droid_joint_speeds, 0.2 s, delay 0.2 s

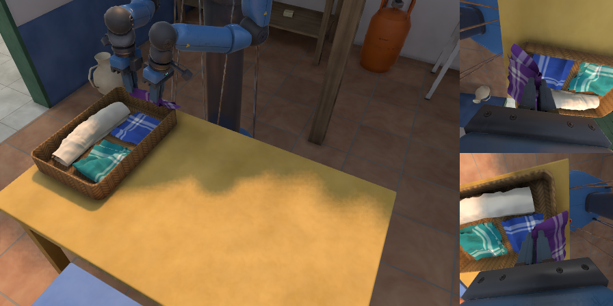R joints -26 -6 117 -1 -108 -65, 365 -81 135, 4 0 -100, -100 0 -4, 10. L joints -27 -6 115 12 -100 -60, 364 17 134, 3 -24 -97, 100 0 3, 11. Torso joints 763. Base. Camera 1043 638 810, -61 -32 -72, -47 88 2

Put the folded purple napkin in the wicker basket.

[0.12, 0.29, -0.31, 0.02, -0.03, -0.12, 0.94, 0.15, 0.28, -0.31, 0.05, -0.07, -0.13, 0.95, 0.000, 0.000, 0.000, 0.00]
